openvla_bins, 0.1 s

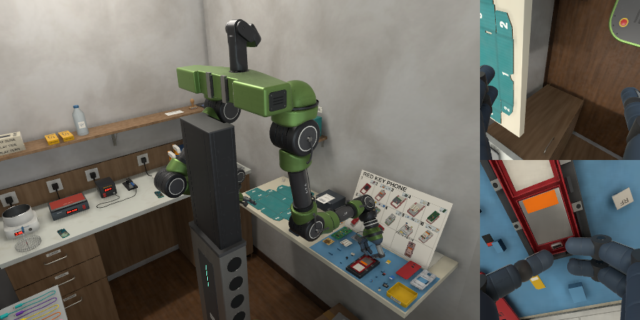R 572 421 1430, 7 92 37, -39 -32 87, 11, tips 0 -15 130, 12 14 131, -12 14 131. L 19 267 1649, 39 67 63, -64 69 -34, 126, tips 0 75 145, 12 -74 147, -12 -74 147. Base. Camera 1931, -6 -91 -41

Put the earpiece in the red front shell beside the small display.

126 128 130 133 127 130 28 128 128 128 128 128 128 128 128 128 128 128 128 128 128 128 255 128 128 128 128 128 128 128 128 128 128 128 128
